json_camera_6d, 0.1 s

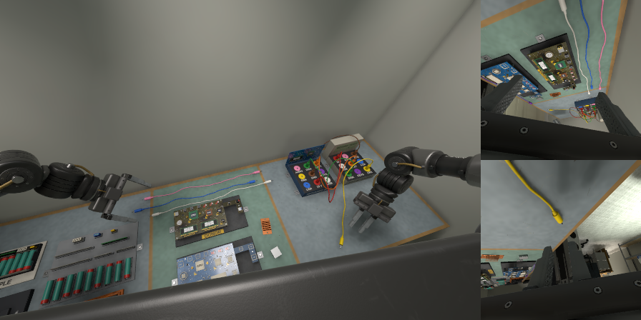R 429 246 652, -43 86 28, 77 51 -39, 23. L -341 141 598, 57 43 70, 21 -90 38, 110. Base. Head -9 53. Camera 766, 0 -60 -80
{"right": {"position": [0.429, 0.246, 0.652], "rotation": [0.475, -0.051, 0.878, 0.770, 0.507, -0.387], "gripper": 0.023}, "left": {"position": [-0.341, 0.141, 0.598], "rotation": [-0.796, 0.065, 0.601, 0.211, -0.901, 0.378], "gripper": 0.110}, "base": [0.000, 0.000, 0.000], "head": [-0.148, 0.921]}

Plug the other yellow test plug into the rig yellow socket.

{"right": {"position": [0.427, 0.276, 0.684], "rotation": [0.480, -0.051, 0.876, 0.767, 0.510, -0.390], "gripper": 0.023}, "left": {"position": [-0.341, 0.142, 0.597], "rotation": [-0.796, 0.066, 0.602, 0.211, -0.902, 0.378], "gripper": 0.110}, "base": [0.000, 0.000, 0.000], "head": [-0.148, 0.921]}
